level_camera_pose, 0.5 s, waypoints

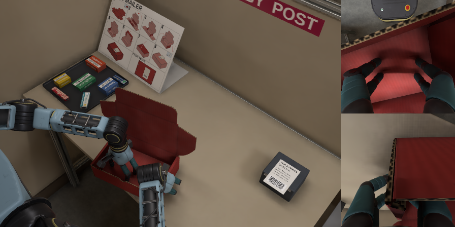R -13 1094 630, 21 89 40, -89 0 46, 4, tips 18 -10 128, 19 10 128, -19 11 129, -19 -10 128. L -171 1102 695, 1 100 0, -70 1 72, 68, tips 18 43 130, 19 -42 131, -19 -41 131, -19 43 130. Base. Camera 1919, 0 76 65, 100 0 0
R497774407521589540411500546004t500500500i500500500m500500500r500500500 L457776424501600500430501572068t500500500i500500500m500500500r500500500 B500500500

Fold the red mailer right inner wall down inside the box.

R496777407527579554411500545000t500506498i500489495m500488494r500511495 L457778424500600500430500572068m500499500r500498500
